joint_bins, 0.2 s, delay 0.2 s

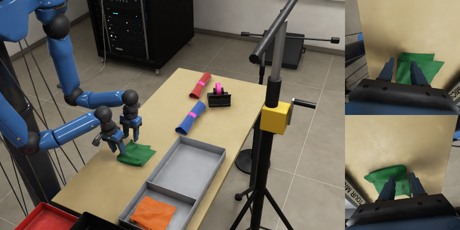R joints -49 9 95 1 -95 -40, 367 122 54, 9 12 -99, -100 1 -9, 40. L joints 6 -7 114 5 -111 -95, 368 226 54, -7 -9 -99, 100 -1 -7, 44. Torso joints 782. Base. Camera 1206 -812 1165, -40 69 -60, 89 46 -6

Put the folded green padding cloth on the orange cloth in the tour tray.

128 127 121 128 136 128 102 128 129 120 128 132 127 120 128 128 128 128
